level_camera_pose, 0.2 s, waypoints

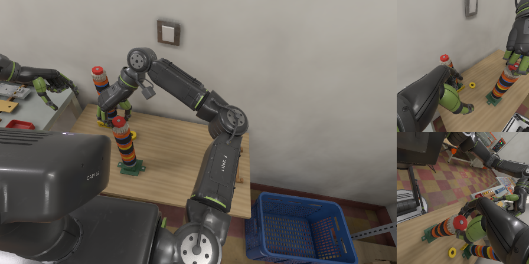R -195 540 432, 0 100 0, -89 0 -45, 33, tips 14 21 124, 24 69 126, 7 69 125, -10 40 63, -21 39 57. L -380 531 501, 44 87 -23, -45 0 -89, 48, tips 15 -4 125, 15 -90 126, 6 -43 74, -10 -41 66, -22 -39 59. Base. Camera 868, 10 79 60, 99 -13 0
R451635358500600500411500455033t500500500i500500500m500500500r500500500l500500500 L405633375544587477455500411048t500500500i500500500m500500500r500500500l500500500 B500500500

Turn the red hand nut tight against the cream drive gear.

R452635358500600499400500494017t504524494i498486496m499488496r500500497l501501498 L405633375544587478455500411047i500499500m500500499l501500500
